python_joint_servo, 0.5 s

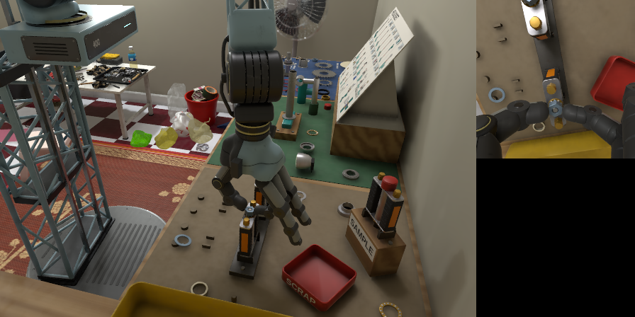R joints 7 57 -37 104 55 39 -55, 595 -368 885, 0 0 -100, 93 -37 0, 16, tips 0 -21 158, 30 104 173, 0 19 160, -30 108 169. Torso joints 621. Base. Camera 635 -916 1359, -10 84 -54, 99 12 0
arm.servo_j([0.117, 0.996, -0.654, 1.822, 0.961, 0.678, -0.967])
arm.gripper.move(0.016)
arm.move_thumb(0.000, -0.021, 0.158)
arm.move_index(0.030, 0.104, 0.173)
arm.move_middle(0.000, 0.019, 0.160)
arm.move_ring(-0.030, 0.108, 0.169)
torso.move(0.621)
base.move(0.000, 0.000, 0.000)

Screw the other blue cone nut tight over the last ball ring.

arm.servo_j([0.265, 0.921, -0.447, 1.823, 0.707, 0.564, -1.751])
arm.gripper.move(0.014)
arm.move_index(0.030, 0.125, 0.157)
arm.move_middle(0.000, 0.015, 0.159)
arm.move_ring(-0.030, 0.125, 0.157)
